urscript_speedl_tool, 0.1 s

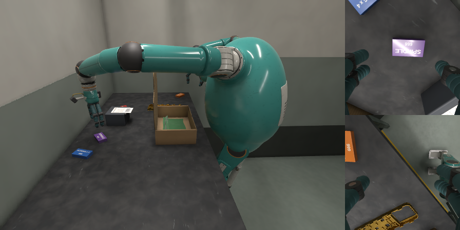R 169 351 1353, 0 100 1, 84 1 -55, 90, tips 0 -54 146, 12 53 146, -12 52 147. L -362 376 762, 0 100 0, -62 0 79, 90, tips 0 54 146, 12 -52 147, -12 -53 147. Base. Camera 495, 0 42 91, 100 -1 0

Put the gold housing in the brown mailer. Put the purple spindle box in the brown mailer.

speedl(in_tool([-0.204, -0.072, 0.016, 0.00, 0.01, 0.87]), a=5) # right
rq_move(73) # right
set_thumb([0.000, 0.000, 0.000]) # right
set_index([0.000, 0.000, 0.000]) # right
set_middle([0.000, 0.000, 0.000]) # right
speedl(in_tool([0.000, 0.000, 0.000, 0.00, 0.00, 0.00]), a=5) # left
rq_move(73) # left
set_thumb([0.000, 0.000, 0.000]) # left
set_index([0.000, 0.000, 0.000]) # left
set_middle([0.000, 0.000, 0.000]) # left
set_base([0.000, 0.000, 0.00])
